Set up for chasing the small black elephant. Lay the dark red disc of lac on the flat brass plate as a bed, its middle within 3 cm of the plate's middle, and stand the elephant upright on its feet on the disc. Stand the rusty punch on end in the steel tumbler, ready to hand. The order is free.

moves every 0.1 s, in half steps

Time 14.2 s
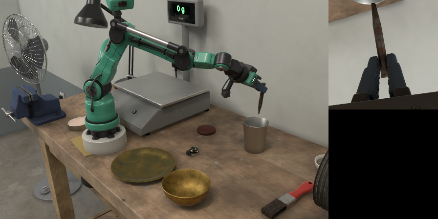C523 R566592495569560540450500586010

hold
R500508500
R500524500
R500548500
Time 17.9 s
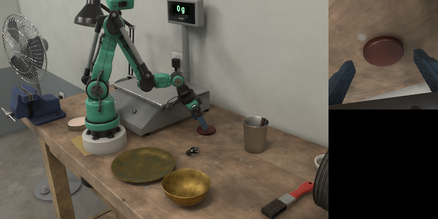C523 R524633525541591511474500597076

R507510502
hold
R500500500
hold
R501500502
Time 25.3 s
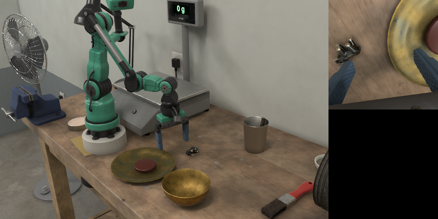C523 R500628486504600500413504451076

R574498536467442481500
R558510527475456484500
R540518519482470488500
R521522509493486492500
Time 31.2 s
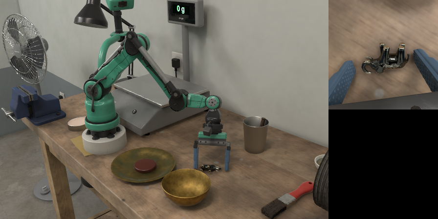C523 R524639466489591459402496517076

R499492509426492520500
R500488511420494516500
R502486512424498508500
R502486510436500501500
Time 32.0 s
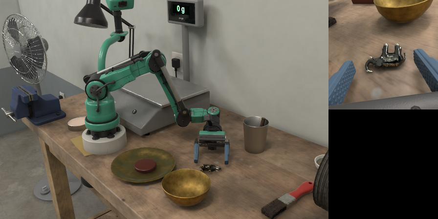C523 R524636469484536408402500518076

R500500500
hold
R499500498
R498504494
R498508490500502500500
R498512484
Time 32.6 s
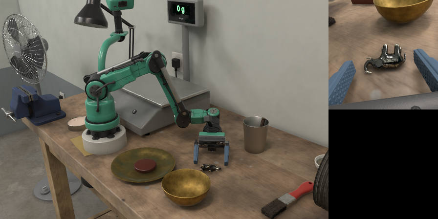C523 R524636468483536408402500518076

R498512484
R498510488
R500506494
hold
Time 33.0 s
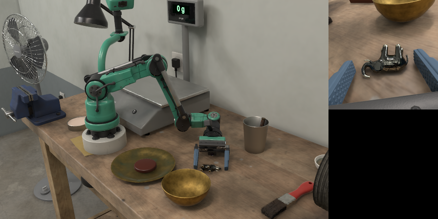C523 R523638465483536408402500518076

R499500498
R499500498500502500473
R500500500
hold
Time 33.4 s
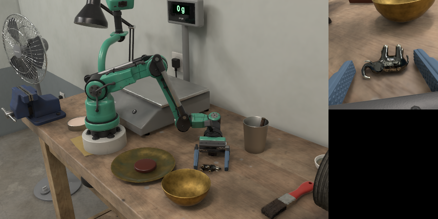C523 R523638465482536408402500519076

hold
hold
hold
hold
R500500500500500500490
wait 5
R500492500
R498484501503500501500
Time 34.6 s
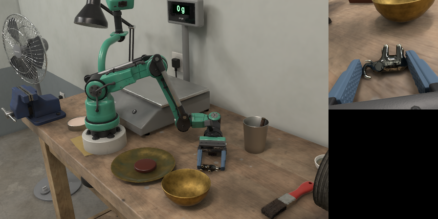C523 R523638465482536408402500519056

R489476500512502504500
R478470500524504508500
R463470504544508513500
R449474507560512517500
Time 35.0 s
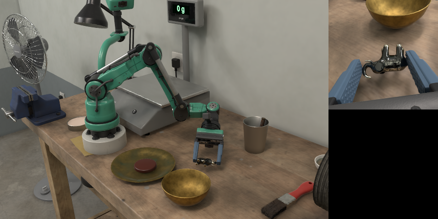C523 R520633465479546414402494521056

R436480508573516517500
R431484510580518514500
R430484512586520507500
R435484515585520499500
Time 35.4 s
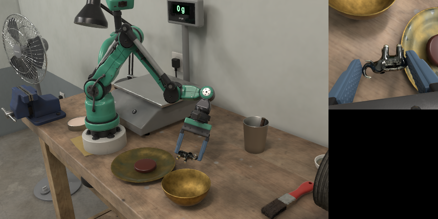C523 R505629467463583459407470522056

R437488516583522487500
R439492515581524477500
R443496514573526467500
R445498513568528459500
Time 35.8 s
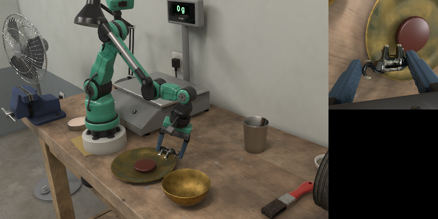C523 R494627470472595510407470519056

R451500511558530450500
R452498508552532441500
R457496504539532440500
R464496501526530445500
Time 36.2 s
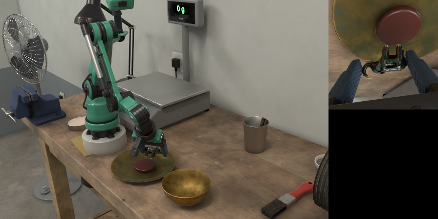C523 R483627472519584551406500535056

R476496499516522459500
R484498498509514473500
R493498498503506486500
R497500499
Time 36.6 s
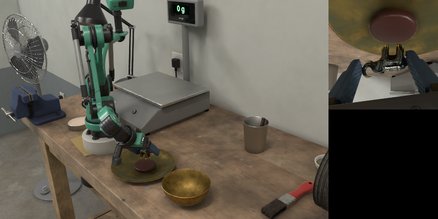C523 R479626472542574553413517546056

hold
hold
R500506500
R500512500
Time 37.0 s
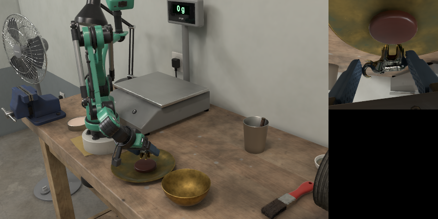C523 R479627471543573553413517546056

R500520500
R500524500
R500518500
R500512500500500500520
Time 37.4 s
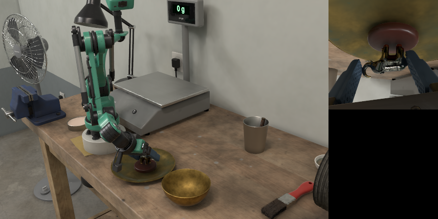C523 R479631472543573553413517546056

hold
hold
hold
hold
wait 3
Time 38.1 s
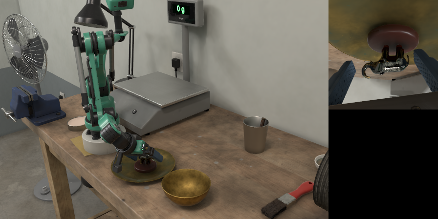C523 R479632472543573553413517546076

R499492498
R496482495
R496464489
R496448484
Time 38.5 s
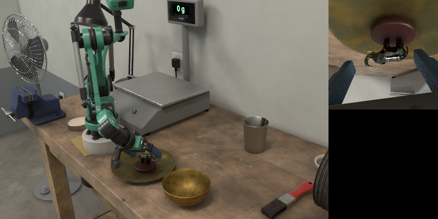C523 R479626470543573553413517546076

R505428474
R514416464
R523414461
R530420461
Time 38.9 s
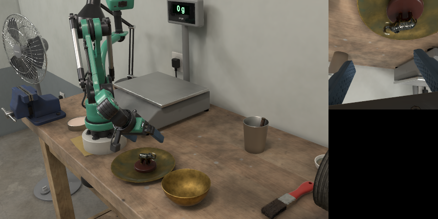C523 R481612464542573553413517546076

R526440468
R517462478
R508482488
hold
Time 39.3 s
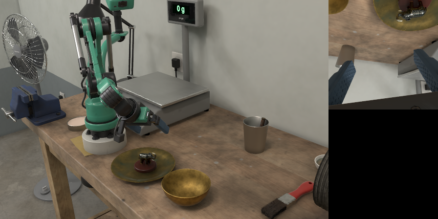C523 R485603459543573553413517546076

hold
hold
hold
hold
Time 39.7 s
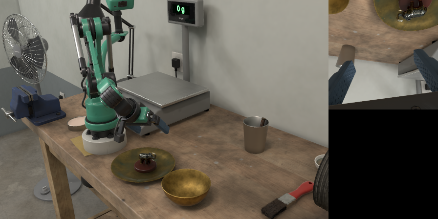C523 R485603459543573553413517546076

hold
hold
hold
hold
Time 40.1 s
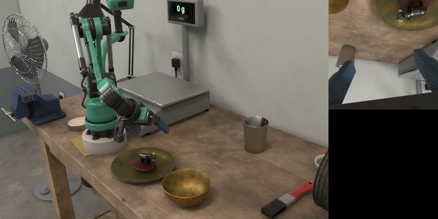C523 R485603459543573553413517546076

done
